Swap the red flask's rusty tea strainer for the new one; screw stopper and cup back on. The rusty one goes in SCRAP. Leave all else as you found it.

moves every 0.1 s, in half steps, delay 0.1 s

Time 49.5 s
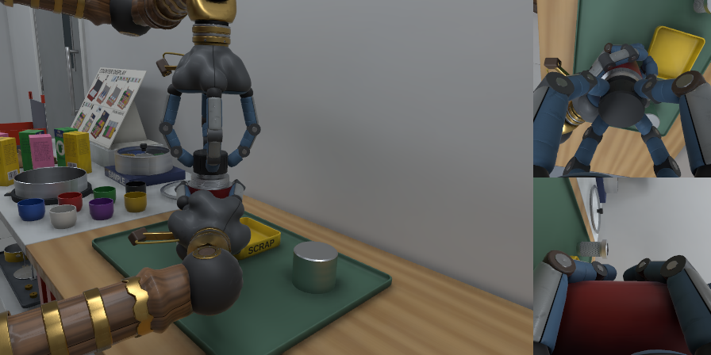C516 R478566433487500599569428509024t500477671i517499670m499520671r484501671e397563310 L480540419499600499471501596051t500534678i536500677m500464678r465500678e420474505

Rt497517491 L498494499500404500500
Rt497517491 L497494501500406500500
Rt497517491 L497494501500406500500e499514497
Rt497517491 L498494499500406500500
Rt497517491 L498494499500406500500e499514497
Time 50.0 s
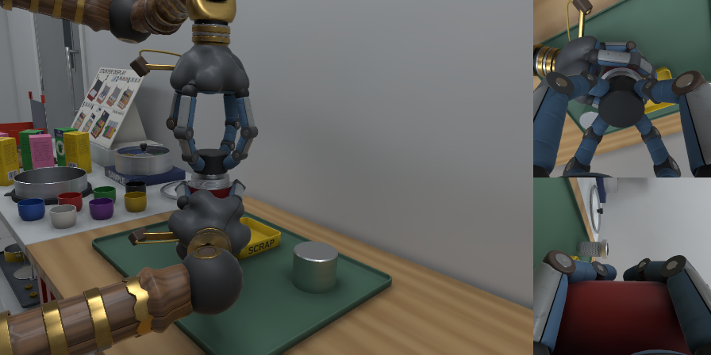C516 R478566433487500599569428509024t500477671i517499670m498520671r484501671e397563310 L480540419500600499407500536051t500534678i536500677m500464678r465500678e420478505

Rt497517491 L498494499500404500500
Rt497517491 L498496499500404500500e499514496
Rt497517491 L498496499500406500500
Rt497517491 L497494501500406500500e500516494
Rt497517491 L497494501500406500500
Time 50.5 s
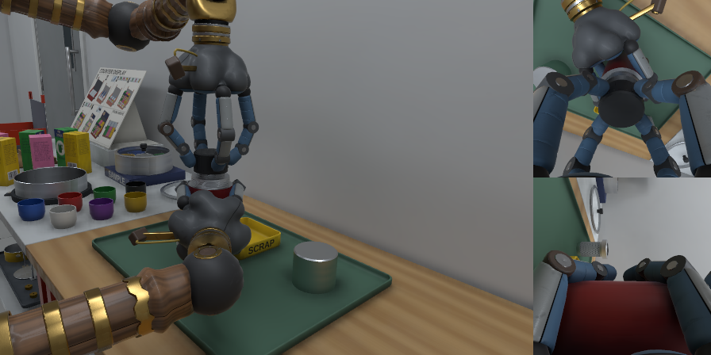C516 R478566433487500599569428509024t500477671i517499670m498520671r484501671e397563310 L480540419499600499414499449051t500534678i536500677m500464678r465500678e420482504

Rt497517491 L498496499500406500500e500516492
Rt497517490m520483490 L498496499502406501500
Rt497517490 L497494501502404501500
Rt497517491i480519489 L497494501500404500500e498520493
Rt497517491m519484492 L497496501500408500500i465500480m499536479r535501479
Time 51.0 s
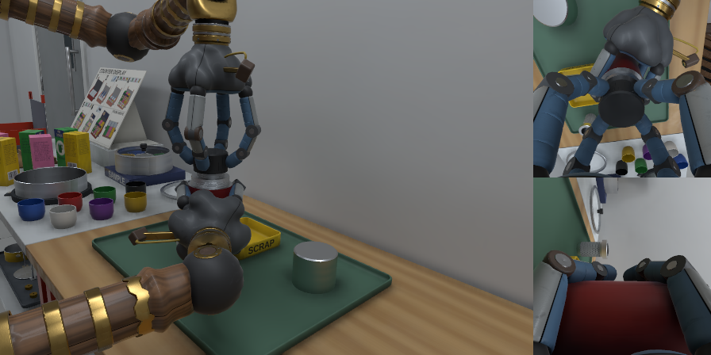C516 R478566433487500599569428510023t500477671i517499670m499520670r484501671e397563310 L480539419499600499488499401051t500534677i536500677m500464678r465500678e419488502

Rt497517491i480519488 L497496501500438500500
Rt497517491i479519487
Rt497517491m520483491
Rt497517490i480519488
Rt497517490
Rt497517490
